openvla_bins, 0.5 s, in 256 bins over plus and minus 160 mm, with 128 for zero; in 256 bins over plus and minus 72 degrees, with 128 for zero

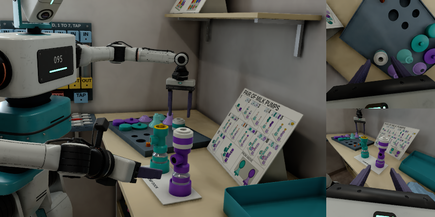R -49 159 904, 49 22 84, 83 16 -53, 73. L 76 25 1641, -3 97 25, -98 -9 20, 76. Base. Camera 529, 3 -97 -25

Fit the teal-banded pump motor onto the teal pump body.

128 128 128 128 128 128 146 127 163 137 128 128 128 152 128 128 128
